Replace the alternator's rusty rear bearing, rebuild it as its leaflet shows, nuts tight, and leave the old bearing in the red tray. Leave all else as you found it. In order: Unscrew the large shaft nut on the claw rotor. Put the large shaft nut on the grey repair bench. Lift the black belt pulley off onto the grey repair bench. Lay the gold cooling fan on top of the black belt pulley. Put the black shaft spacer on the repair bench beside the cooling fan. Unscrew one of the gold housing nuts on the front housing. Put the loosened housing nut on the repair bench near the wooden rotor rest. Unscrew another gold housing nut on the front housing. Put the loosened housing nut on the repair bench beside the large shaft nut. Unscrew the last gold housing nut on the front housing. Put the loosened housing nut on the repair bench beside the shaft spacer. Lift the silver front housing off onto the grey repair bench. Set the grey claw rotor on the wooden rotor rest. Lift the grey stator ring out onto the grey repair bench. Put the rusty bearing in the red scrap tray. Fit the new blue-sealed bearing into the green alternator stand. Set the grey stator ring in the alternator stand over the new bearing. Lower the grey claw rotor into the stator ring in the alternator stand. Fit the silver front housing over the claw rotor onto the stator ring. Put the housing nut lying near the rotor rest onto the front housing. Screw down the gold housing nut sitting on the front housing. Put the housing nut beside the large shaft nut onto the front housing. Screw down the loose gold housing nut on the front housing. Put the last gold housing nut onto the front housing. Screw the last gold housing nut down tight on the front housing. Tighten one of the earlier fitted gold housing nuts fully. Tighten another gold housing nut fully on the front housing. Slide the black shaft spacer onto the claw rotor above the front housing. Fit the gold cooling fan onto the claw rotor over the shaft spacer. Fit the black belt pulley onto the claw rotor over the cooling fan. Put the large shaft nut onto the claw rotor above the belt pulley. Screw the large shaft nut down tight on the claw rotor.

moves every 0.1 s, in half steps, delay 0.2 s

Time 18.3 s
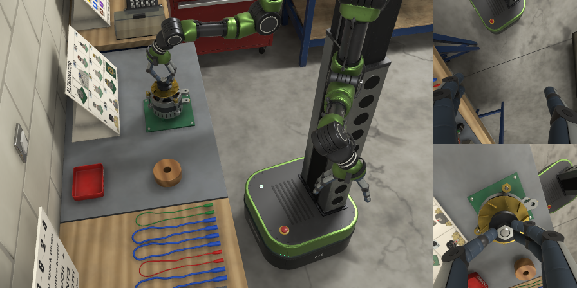C550 R441813600505600498593495463023t500479644i512518646m488521646e536761619 L584798450500600500596500472126t500575645i512426647m488426647e595761534

R501498502501642502500
R501496502503642500500
R502496503503618500500t500497501i500497501m500496500
R502496503502572499500
R502498503502532499500
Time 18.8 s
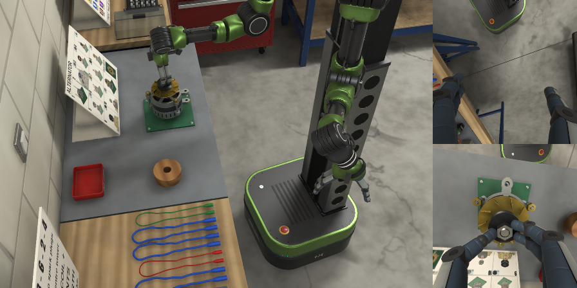C550 R441813600500600495515495401024t500479644i512518646m488521646e524757614 L584798450500600500596500471126t500575645i512426647m488426647e595761534

R502498503500510500500i500501500m500496500
Ri500501500m500496501
Rm500496500
R501500502500474500500t500503499i500496499m500499499
R498500501500430500500t500509497i500492497m500494497
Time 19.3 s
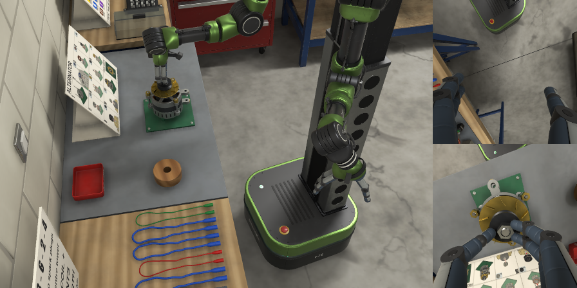C550 R441813600499600496493496400024t500476645i512518647m488516647e522756613 L584798450500600500596500471126t500575645i512426647m488426647e595761534

R498500501500390500500t500514495i500487495m500490495
R501498502500368500500t500513495i500487495m500490496
R501498502500360500500i500486495
R501498502501358502500
R501498502500356503500
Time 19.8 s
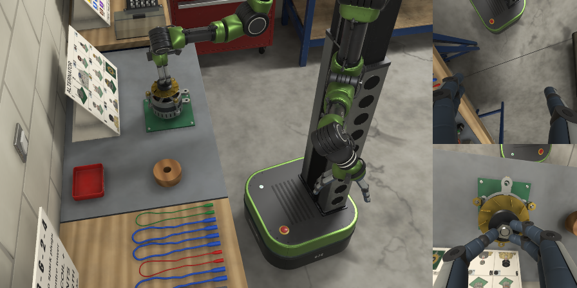C550 R441813599503600496552495414015t500482643i512516646m488512645e531759617 L584798449500600500596500471126t500575645i512426647m488426647e595761534

R501498502500356503500
R498498501500382503500t500506498i500493498m500496499
R497498502499428506500t500501500i500501500m500501500
R500498503500492503500t500499500i500502500m500502500
R501498504500558503500t500497500i500502500m500503500
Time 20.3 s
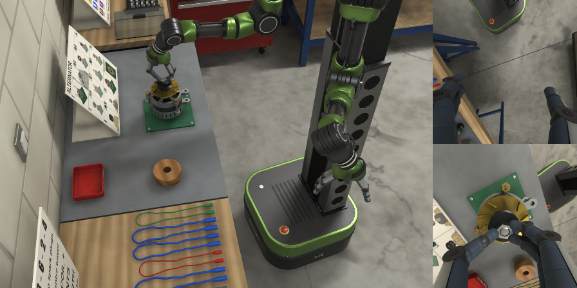C550 R441813599505600500600495494016t500482643i512516646m488513645e539761621 L584798450500600500596500471126t500575645i512426647m488426647e595761534

R503498505500606500500
R502498503500630500500
R502498503501640502500
R501498502502642503500
R501498502502642503500t500501500
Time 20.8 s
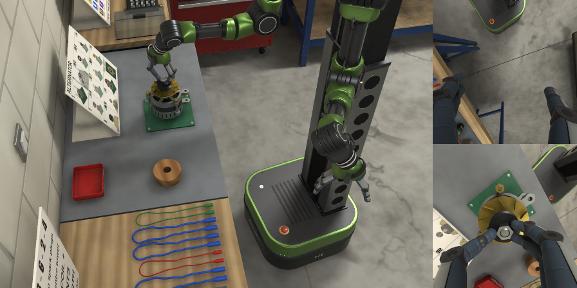C550 R441813600505600497583495445022t500478643i512519646m488517645e534760618 L584798450500600500596500471126t500575645i512426647m488426647e595761534

R501498502501642502500t500503500m500498499
R501496504502618499500t500500502i500495500m500503501
R501496504502572499500t500496502
R502498503502532499500i500495500
R504498502500510500500t500502500i500498499m500499500
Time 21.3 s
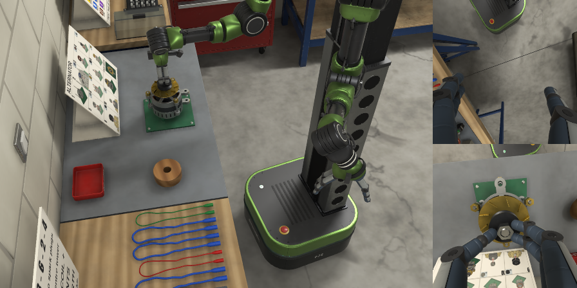C550 R441813600500600496501496400022t500479645i512517647m488518646e522756614 L584798450500600500596500471126t500575645i512426647m488426647e595761534

Rt500510497i500494497m500494498
Rt500515495i500490496m500489497
R498500501500474500500t500514495i500489496m500489497
R498500501500430500500t500509497
R498498501500390500500t500507498i500493498m500493498
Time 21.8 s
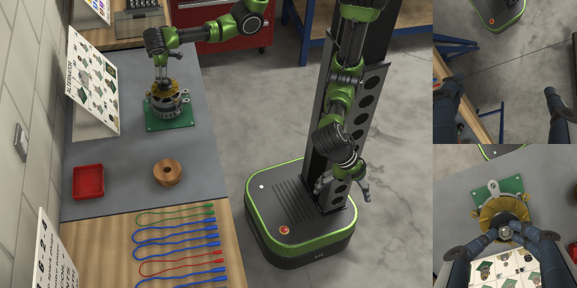C550 R441813600500600496493496400016t500482644i512514646m488517646e522756614 L584798450500600500596500472126t500575645i512426647m488426647e595761534

R498498501500368500500t500508497i500492497m500492497
R498498501500360500500t500510497i500491497m500491497
R497500500500358503500
R499500498500358503500t500512495i500490496m500489496
R499500498500360503500
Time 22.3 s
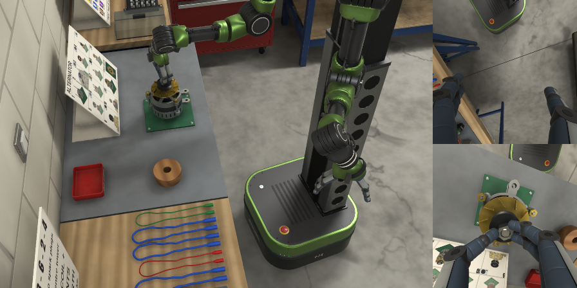C550 R441813600504600497569495427016t500482644i512513646m488516646e533760618 L584798450500600500596500471126t500575645i512426647m488426647e595761534

R499498498500384503500t500506498i500495498m500495498
R500498500500430503500t500500501i500500501m500500501
R500498500t500498500i500502500m500502500
Rt500497500i500502500m500503500
Rt500497499i500503499m500503499
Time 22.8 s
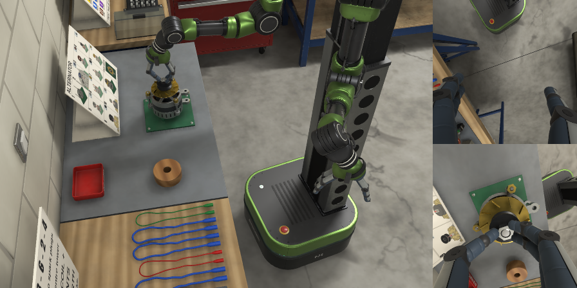C550 R440813600505600500600495500018t500481644i512515646m488518646e539761621 L584797450500600500596500471126t500575645i512426647m488426647e595761534

Rt500498500
Rt500501500m500501500
Rt500501500
R503500500500508500500
R504500502500546500500
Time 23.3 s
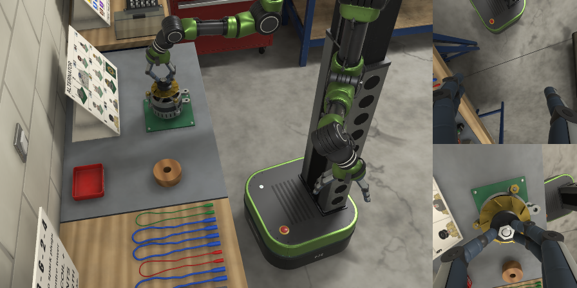C550 R440813599504600500600496502023t500479644i512518646m488521646e539761621 L584798450500600500596500471126t500575645i512426647m488426647e595761534

R504500502500590500500
R504498502501622502500
R501498502501636502500
R501498502501642502500
R501498502501644502500
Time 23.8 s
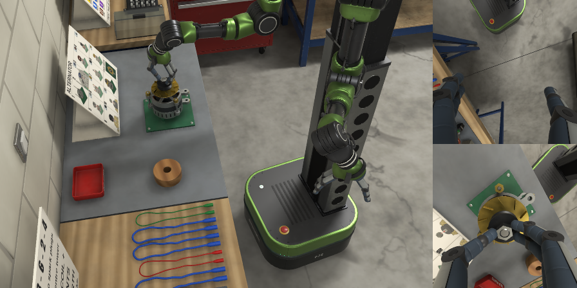C550 R441813600504600497583495444023t500479644i512518646m488521646e535760619 L584798450500600500596500471126t500575645i512426647m488426647e595761534

R501498502503642500500t500501500
R502496503503634500500t500497502i500498501m500497501
R502496503502594499500i500497501
R502498503502550499500m500496501
R502498503500518500500t500498500i500501500m500495500
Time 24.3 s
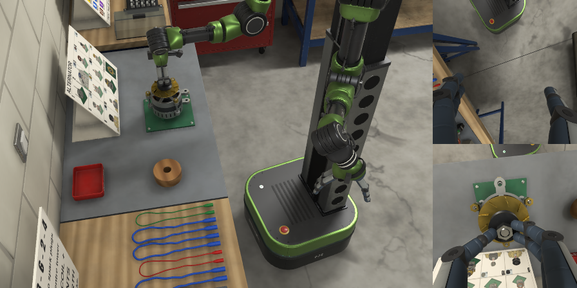C550 R441813600500600496500496400025t500477645i512518647m488519647e523756614 L584798450500600500596500471126t500575645i512426647m488426647e595761534

R502498503500506500500m500494500
Rm500494500
R501500502500492500500t500504499i500496499m500497499
R501500502500454500500t500511497i500491497m500493496
R500500500500408500500t500516495i500487496m500488495
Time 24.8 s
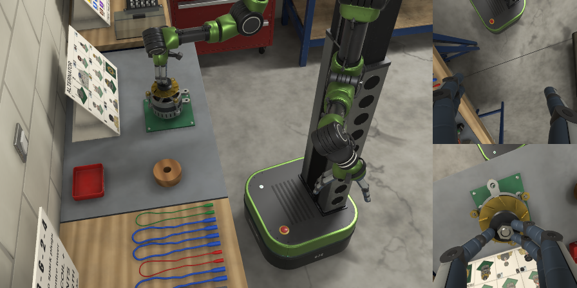C550 R441813600499600496493496400024t500476645i512518647m488515648e522756613 L584798450500600500596500472126t500575645i512426647m488426647e595761534

R500498503500376500500t500514495i500488496m500489495
R500498503500362500500i500487496m500489496
R500498503501358502500m500490496
R501498502501358502500
R500498500500356503500t500512496i500487495
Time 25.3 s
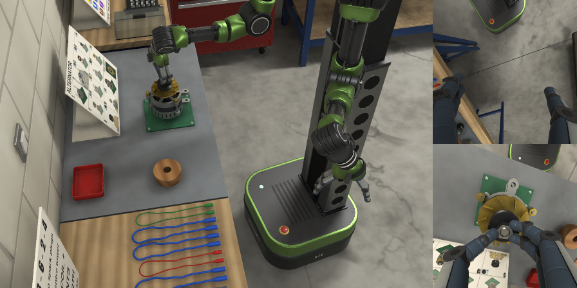C550 R441813599504600497567495426015t500481644i512516646m488512646e532759617 L584798450500600500596500471126t500575645i512426647m488426647e595761534

R498498501500364503500t500509497i500490497m500493497
R498498501499404506500t500503499i500497499m500498499
R497498502499458506500t500499500i500501500m500501500
R500498503500528503500t500498500i500502500m500502500
R502498503500584500500t500497500i500503500m500503500
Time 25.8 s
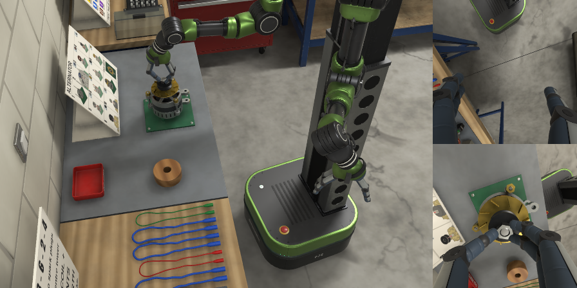C550 R441813599504600500600496498017t500481644i512517647m488513646e539761621 L584798450500600500596500471126t500575645i512426647m488426647e595761534

R502500503500620500500t500497500
R502498503501636502500m500502500
R501498502501642502500t500499500m500501500
R501496502501642502500t500501500
R501498502501642502500t500503500
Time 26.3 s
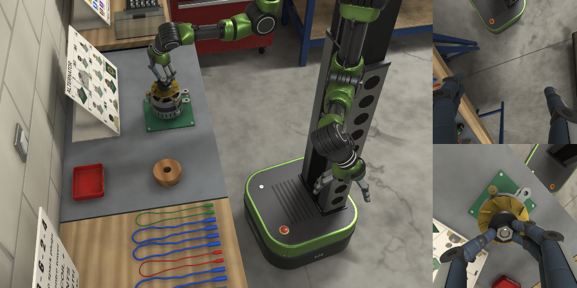C550 R441814600504600497569495428025t500477644i512520647m488518646e533760617 L584798450500600500596500471126t500575645i512426647m488426647e595761534

R502498503501634502500t500501501i500496500m500497500
R502498503503596500500t500497501i500495500m500496500
R502498503502550499500t500497501i500495500
R502498503502518499500i500495500m500501500
R502498503500506500500i500499500m500499500
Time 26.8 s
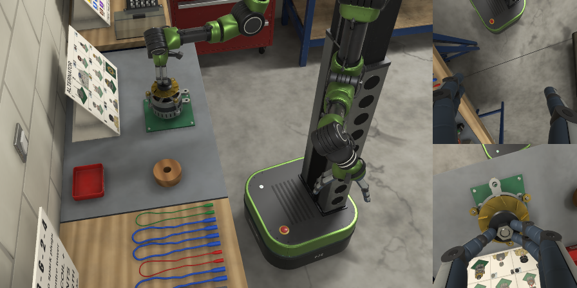C550 R441813600499600496494496400023t500476645i512516647m488516647e522756613 L584798450500600500596500471126t500575645i512426647m488426647e595761534

Rt500506498i500495498m500494498
R502498503499492498500t500512496i500491496m500489496
R500498503499452498500t500516495i500488495m500486495
R500498503500408500500t500512496
R498498501498376501500i500488496m500486495
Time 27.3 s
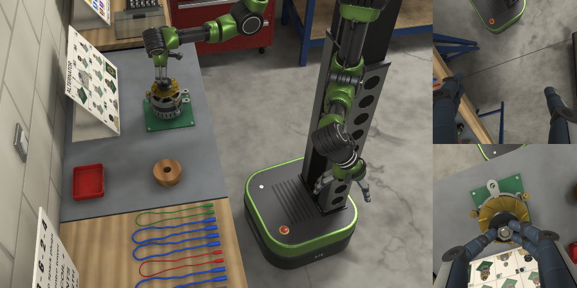C550 R441813600500600496499496400016t500481644i512513646m488515646e522756614 L584798449500600500596500472126t500575645i512426647m488426647e595761534

R498498501500362503500i500489496
R498498501501360502500
R498498501501358502500
R499498498501358502500
R497498500500366503500t500509497i500492497m500490496
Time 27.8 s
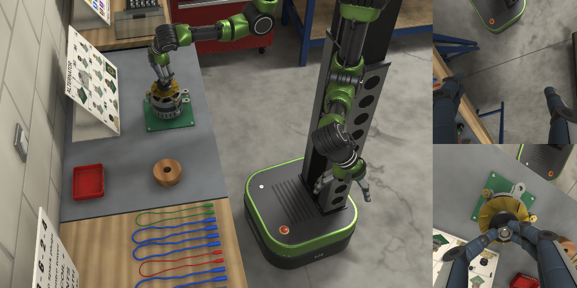C550 R441813600505600497581495442015t500481644i512513646m488515646e534760618 L585798450500600500596500471126t500575645i512426647m488426647e595761534

R497498500501406504500t500503499i500497499m500497499
Rt500499500i500501500m500501500
R500498500500484503500t500498500i500502500m500502500
Rt500496500i500502500m500503500
Ri500502499
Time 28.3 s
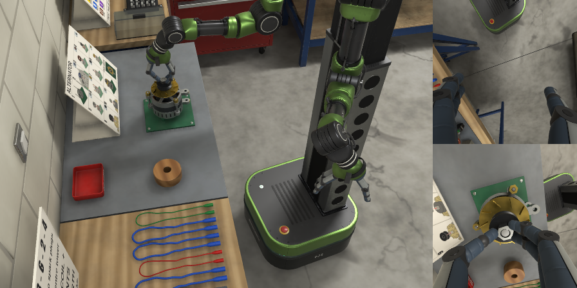C550 R440813599504600500600496501019t500480644i512515647m488517647e539761621 L584797450500600500596500471126t500575645i512426647m488426647e595761534

Rt500499500
Rt500502500
Rt500503500
R503498500500510500500
R504500502500550500500
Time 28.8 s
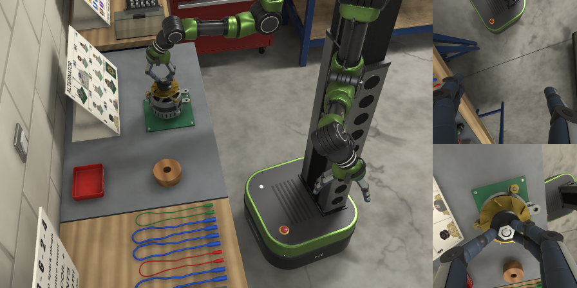C550 R440813599504600500600496500023t500479644i512518646m488519647e540761621 L584798450500600500596500471126t500575645i512426647m488426647e595761534

R504500502499594498500i500499500
R504500502500626500500
R501498502500638500500
R501498502501642502500
R501498502503642500500
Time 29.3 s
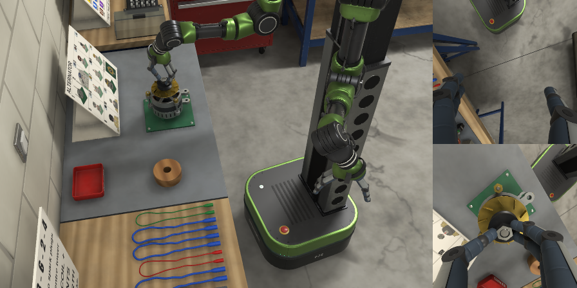C550 R441813599504600497581495441022t500479644i512517646m488519647e535760618 L584798450500600500596500471126t500575645i512426647m488426647e595761534

R504498502503642500500
R504496502503632500500t500497502i500497501m500494500
R502496503502590499500
R501496504502546499500t500497501i500502501m500494500
R501498504500516500500t500504499i500498499m500497499
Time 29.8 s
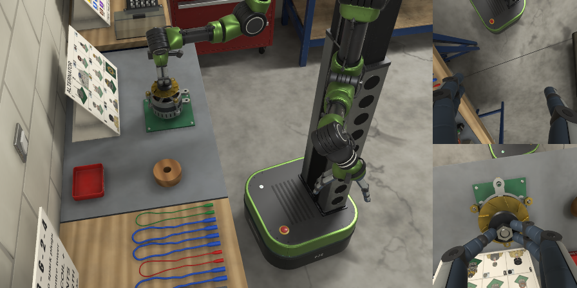C550 R441813600499600496498496400022t500477645i512516647m488516647e523756614 L584798450500600500596500471126t500575645i512426647m488426647e595761534

R502498503500506500500t500510497i500493497m500493497
Rt500516494i500488495m500489495
R501500502500490500500i500487495m500489495
R501498502499448498500t500513495i500486495m500487495
R501498502499404498500m500488495
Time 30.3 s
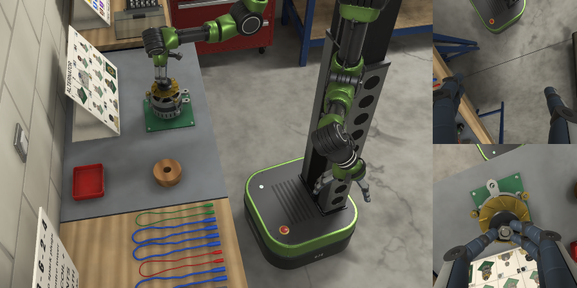C550 R441813600499600496491496400016t500482644i512516646m488514646e521756613 L584798450500600500596500472126t500575645i512426647m488426647e595761534

R500498500500374500500
R500498500500362503500m500489496
R500498500500358503500
R500498500500356503500
R500498500500358503500
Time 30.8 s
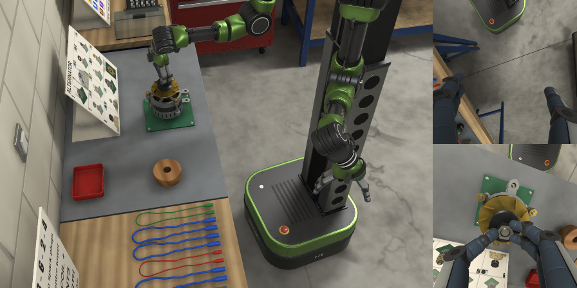C550 R441813600504600497568495427016t500482644i512516646m488513646e532760617 L584798450500600500596500471126t500575645i512426647m488426647e595761534

R499498498500368503500t500509497i500490497m500492497
R497498500500410503500t500503499i500497499m500498499
R498498501500464503500t500499500i500501500m500501500
R501498502500534503500t500498500i500502500m500502500
R504498502498590501500t500496500i500503500m500503500
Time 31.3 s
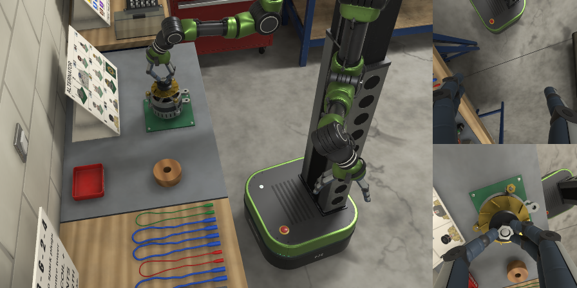C550 R441813599505600500600495497018t500481644i512517647m488515646e539761621 L584798450500600500596500471126t500575645i512426647m488426647e595761534

R504498502500624500500m500503500
R502498503501638502500t500498500
R501498502501642502500
R501498502501642502500i500503500m500504500
R501498502501642502500t500500501m500504500
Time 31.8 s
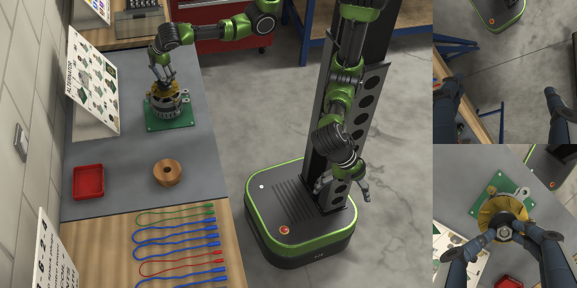C550 R441813600503600496566495425025t500477644i512520647m488518647e533760617 L584798450500600500596500471126t500575645i512426647m488426647e595761534

R502498503503632500500t500502501i500495500m500495500
R501498504502590499500i500495500m500495500
R501498504502546499500t500503501i500495500m500495500
R502498503t500504501i500494500m500495500
R504498502500506500500t500504500i500498500m500499500
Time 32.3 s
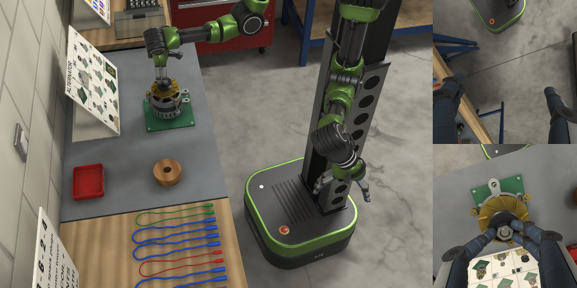C550 R441813600499600496493496400021t500479645i512517647m488517647e522756613 L584798450500600500596500471126t500575645i512426647m488426647e595761534

R504498502t500501499m500498499
R501498502500490500500t500506497i500494497m500493497
R501498502500448500500t500512495i500490496m500488495
R498498501500404500500t500516494i500487495m500485494
R498498501500374500500i500489496
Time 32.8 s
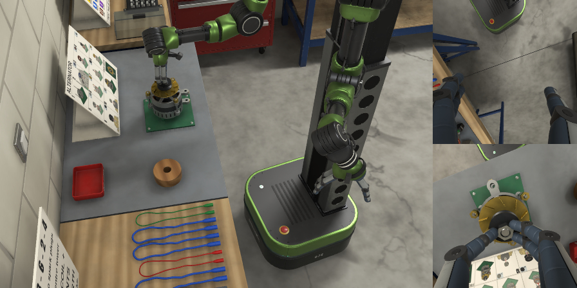C550 R441813600500600496499496400017t500482645i512515646m488516647e522756614 L584798450500600500596500471126t500575645i512426647m488426647e595761534

R498498501500362500500
R500498500501360502500t500512496i500492497m500488496
R500498500500358503500t500510496i500493497m500489496
R499498498500358503500t500512496i500491497m500487496
R499496498500370503500t500509497i500494498m500491497
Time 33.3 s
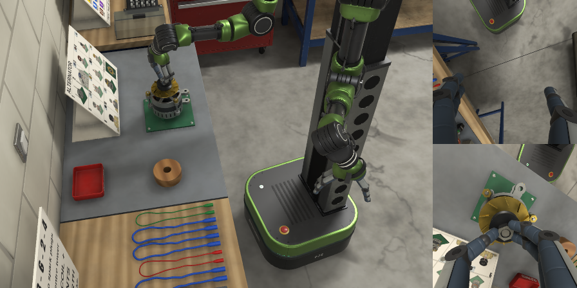C550 R441813600504600498582495443016t500482645i512514646m488516647e535760618 L584798450500600500596500471126t500575645i512426647m488426647e595761534

R499496498501410504500t500503499i500498499m500497499
Rt500499500i500501500m500501500
Rt500498500i500502500m500502500
Rt500497500i500503500m500503500
Rt500496500i500503500m500504500
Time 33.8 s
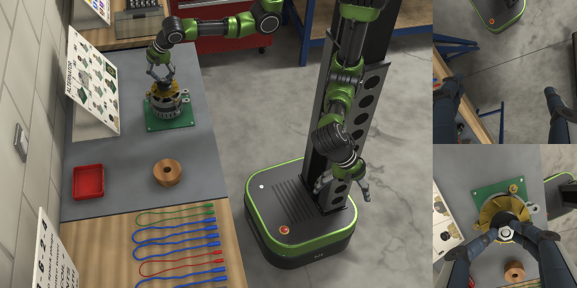C550 R440813599504600500600496500020t500481645i512516647m488518647e540761621 L584797450500600500596500471126t500575645i512426647m488426647e595761534

Rt500497500i500503500
Rt500499500
Rt500501500i500501499
R504500502499530498500
R505500504499574498500
R504500502500612500500t500499500i500502500m500501499
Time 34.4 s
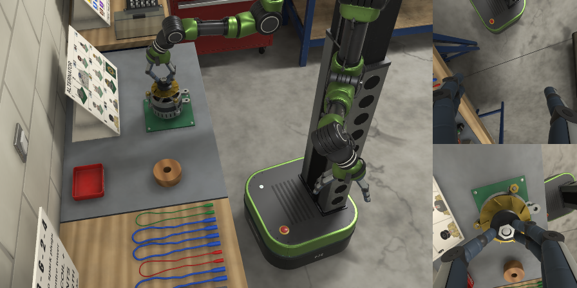C550 R440813599504600500600496499026t500478645i512520646m488522647e539761621 L584798450500600500596500471126t500575645i512426647m488426647e595761534

R502498503501632502500
R500498503501640502500i500502501m500501500
R500498503501642502500t500499500
R501498502503642500500
R501496502502642499500t500499501i500499500m500499500
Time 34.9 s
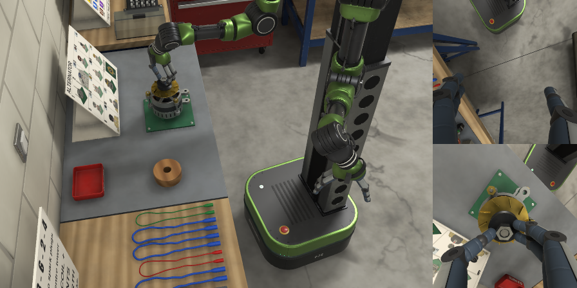C550 R441813600503600496566495425028t500477645i512522646m488523646e531759617 L584798450500600500596500471126t500575645i512426647m488426647e595761534

R502496503502614499500t500504501i500495500m500495500
R502496503502568499500
R502498503t500505500i500495500m500495500
R501498502500510500500t500506500i500495500m500495500
Rt500501500i500495500m500495500
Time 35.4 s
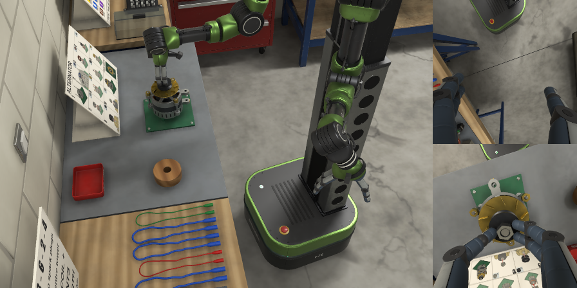C550 R441813600500600496492496400022t500480646i512519647m488519647e521756613 L584798450500600500596500471126t500575645i512426647m488426647e595761534

R503500500500500500500i500500499m500495500
R501500502500470500500t500506498i500496499m500497499
R500500500500424500500t500513495i500492497m500494497
R500498500500386500500t500517493i500488496m500491496
R500498500500366500500t500514495i500489496m500493497
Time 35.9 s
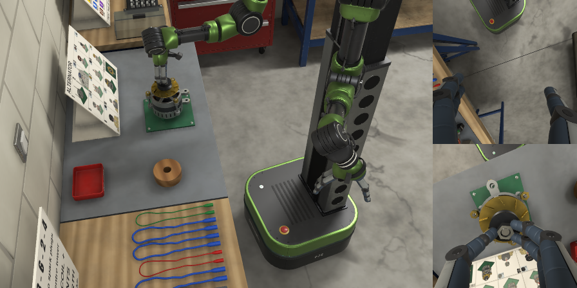C550 R441813600500600496498496400018t500481646i512517647m488515647e523757614 L584798450500600500596500471126t500575645i512426647m488426647e595761534

R500498500500360500500t500514495i500487496m500492497
R500498500500358503500t500516494i500486495m500491497
R502498499500358503500t500516493m500490496
R502498499500358503500t500515494
R500496500500388503500t500508498i500493498m500496499
